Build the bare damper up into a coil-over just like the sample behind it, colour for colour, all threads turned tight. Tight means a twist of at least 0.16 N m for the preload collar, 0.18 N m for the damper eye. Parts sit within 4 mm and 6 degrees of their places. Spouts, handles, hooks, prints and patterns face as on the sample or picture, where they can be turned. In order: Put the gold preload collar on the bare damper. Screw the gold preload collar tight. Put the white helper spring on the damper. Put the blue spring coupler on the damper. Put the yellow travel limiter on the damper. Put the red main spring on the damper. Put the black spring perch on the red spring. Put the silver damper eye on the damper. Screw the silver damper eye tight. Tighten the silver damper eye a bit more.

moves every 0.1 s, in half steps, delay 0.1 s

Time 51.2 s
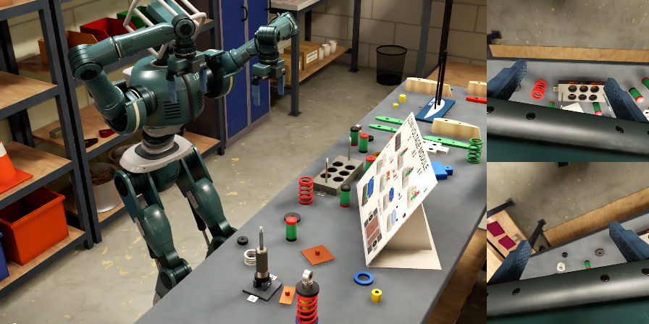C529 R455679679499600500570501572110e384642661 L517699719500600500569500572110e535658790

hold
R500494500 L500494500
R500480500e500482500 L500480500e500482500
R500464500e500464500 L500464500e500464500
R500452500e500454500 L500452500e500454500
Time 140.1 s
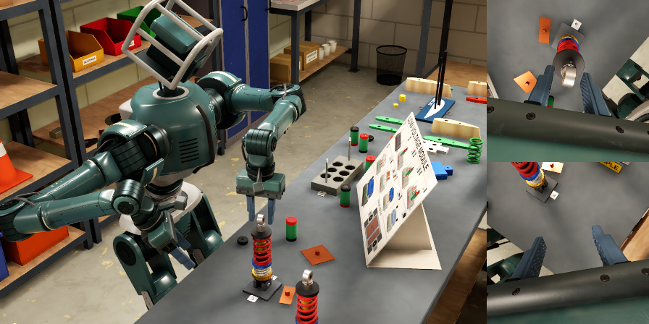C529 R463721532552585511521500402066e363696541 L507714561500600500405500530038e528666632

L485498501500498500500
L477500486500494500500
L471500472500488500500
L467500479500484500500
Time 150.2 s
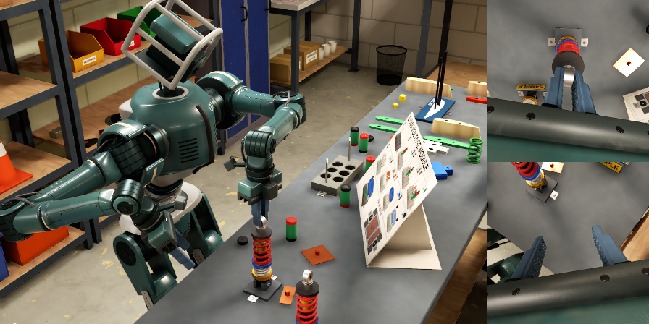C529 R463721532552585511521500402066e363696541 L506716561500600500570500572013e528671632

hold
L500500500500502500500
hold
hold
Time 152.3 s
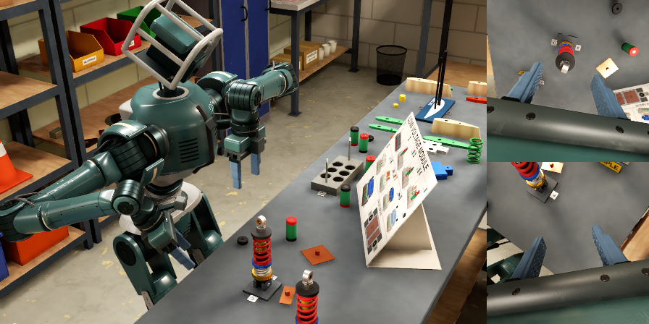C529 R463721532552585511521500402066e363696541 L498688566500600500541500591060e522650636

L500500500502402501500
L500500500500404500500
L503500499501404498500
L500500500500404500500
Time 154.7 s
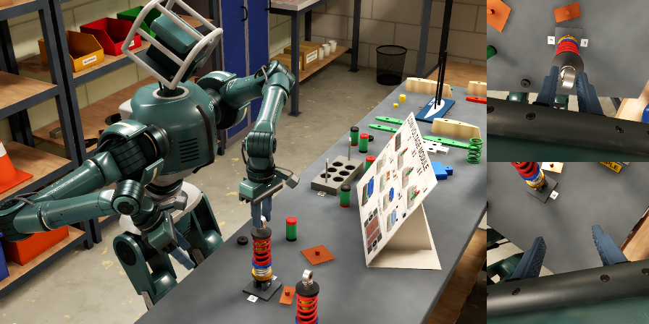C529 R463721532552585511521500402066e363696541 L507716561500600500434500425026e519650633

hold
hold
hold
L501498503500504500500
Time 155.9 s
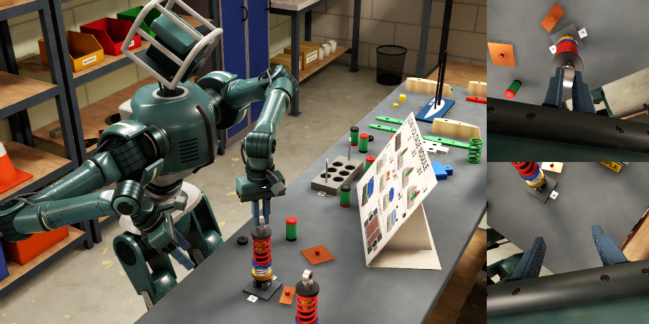C529 R463721532552585512521500402066e363696541 L507716561500600500402500480013e521653633

L503498503500510500504
hold
hold
hold
L503498503500526500490
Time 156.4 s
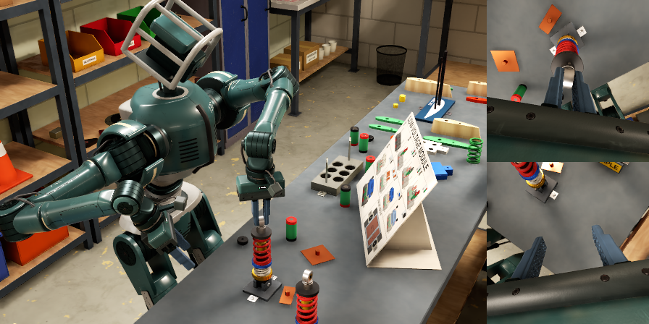C529 R463721532552585512521500402066e363696541 L506716561500600500402500483014e522653633

L503498503498546499500
L503498503498554499500
L503498503500554500500e502502501
L503498503500554500500
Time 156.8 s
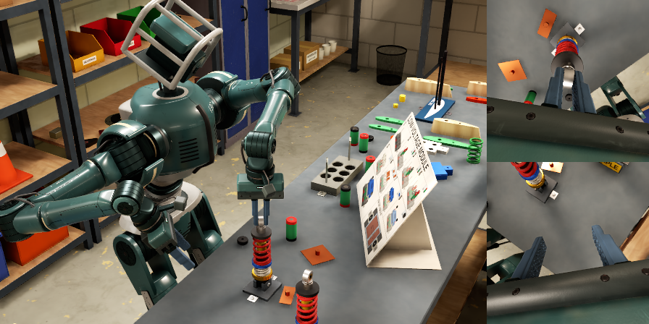C529 R463721532552585512521500402066e363696541 L506716561500600500400500509014e522654633

L503498503500552500500
L503498503500538500500
hold
hold
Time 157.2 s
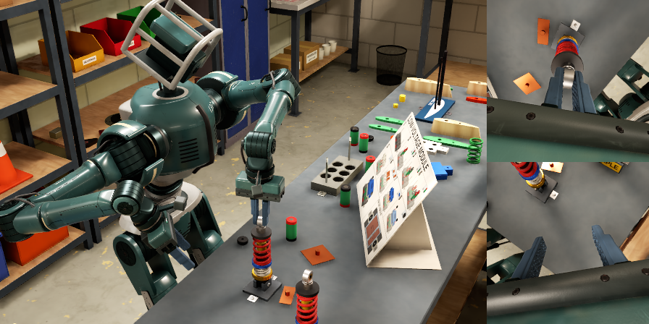C529 R463721532552585512521500402066e363696541 L506716561500600500406499533014e523655633

L504498501500524500500
L504498501498538499500
L504498501498542499500
L506498502498540499500
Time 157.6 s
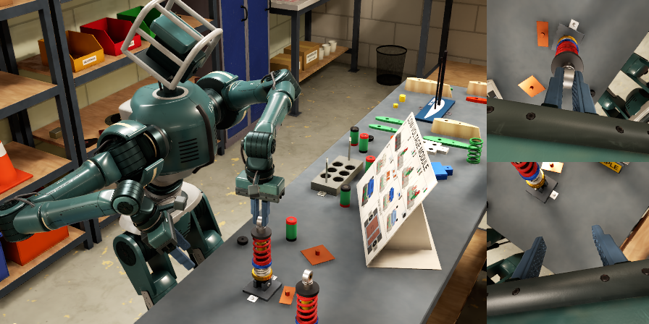C529 R463721532552585512521500402066e363696541 L506716561500600500410500543014e523656633

L506498502500530500500
hold
hold
L506498502500512500526
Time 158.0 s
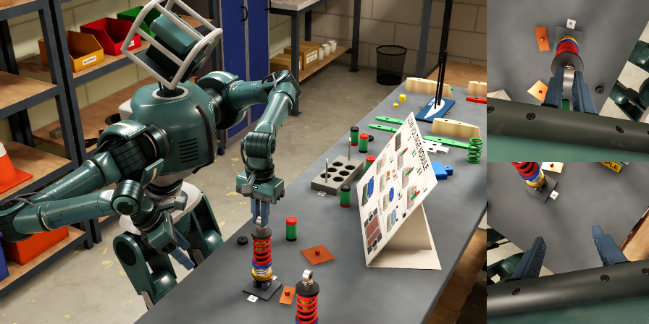C529 R463721532552585512521500402066e363696541 L506716561499600500417500555014e523657633

hold
hold
hold
hold
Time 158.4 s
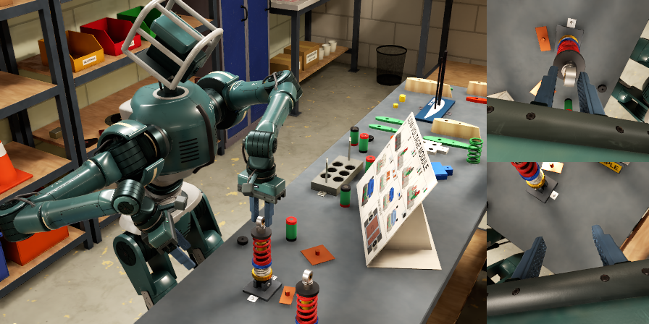C529 R463721532552585511521500402066e363696541 L507715561499600500419500558034e524657633

hold
L500496500
L500478500
L498456499501500498535
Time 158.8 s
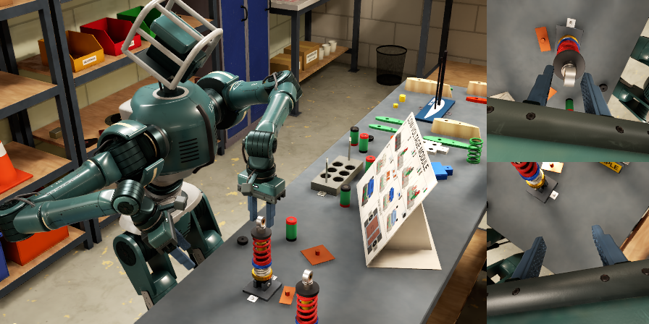C529 R463721532552585511521500402066e363696541 L507715561499600500420499559040e524656633

L497432497
L492416491500500500500
L487412481
L484426478
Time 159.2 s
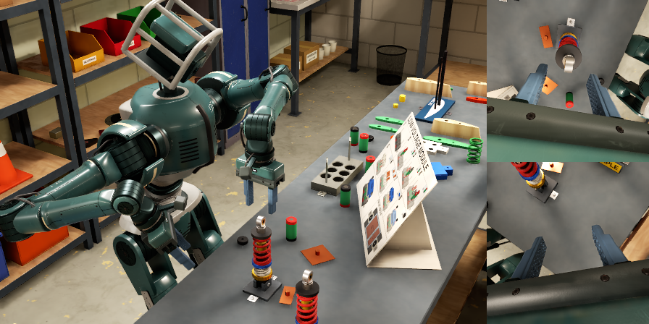C529 R463721532552585511521500402066e363696541 L506702560500600500420500559061e520652633

L488460486
hold
hold
hold
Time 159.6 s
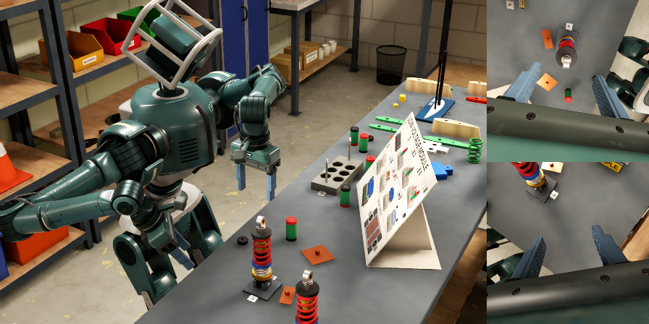C529 R463721532552585511521500402066e363696541 L504692557500600500420500559075e513650630

hold
hold
L500500500
hold
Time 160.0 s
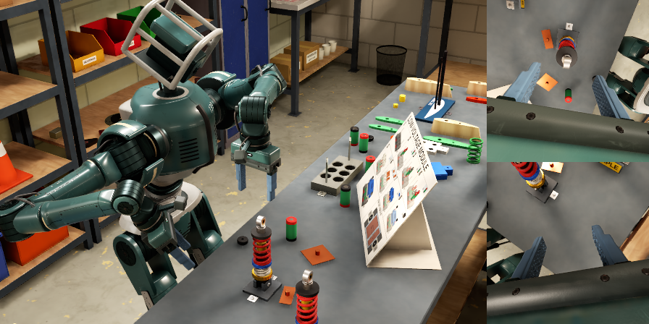C529 R463721532552585511521500402066e363696541 L504692557500600500420500559075e513650630

hold
hold
hold
hold
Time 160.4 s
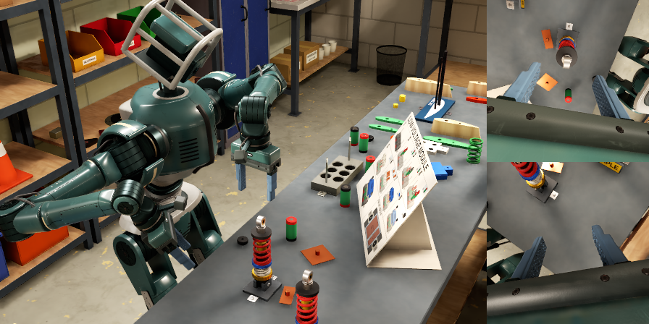C529 R463721532552585511521500402066e363696541 L504692557500600500420500559075e513650630

done
